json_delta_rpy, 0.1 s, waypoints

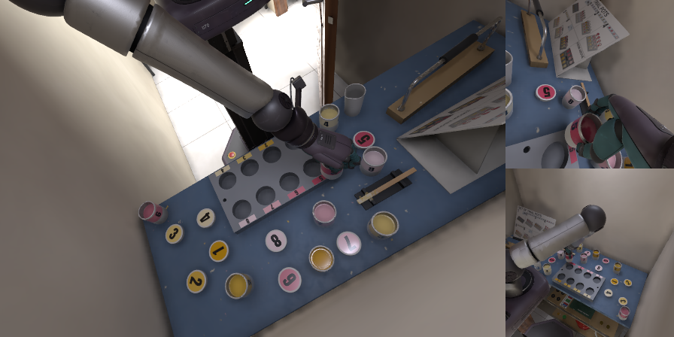R 514 79 119, 1 0 -100, 66 75 0, 48, tips 15 14 124, 24 76 125, 6 76 125, -10 42 56, -22 41 51. Base. Camera 733 -88 697, -47 -2 -88, 43 87 -25

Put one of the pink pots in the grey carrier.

{"arm": {"position": {"x": -25.7, "y": -18.8, "z": -7.7}, "rotation": {"roll": 0.2, "pitch": 0.0, "yaw": 0.4}, "grip": 0.35, "thumb": {"thumb_x": 1.8, "thumb_y": 28.3, "thumb_z": -6.3}, "index": {"index_x": -2.1, "index_y": -15.7, "index_z": -3.1}, "middle": {"middle_x": -0.6, "middle_y": -15.1, "middle_z": -4.1}, "ring": {"ring_x": -0.1, "ring_y": -0.2, "ring_z": 0.0}, "little": {"little_x": 0.9, "little_y": -1.3, "little_z": 1.3}}, "base": {"forward": -0.2, "left": 0.0, "turn_left": 0.0}}
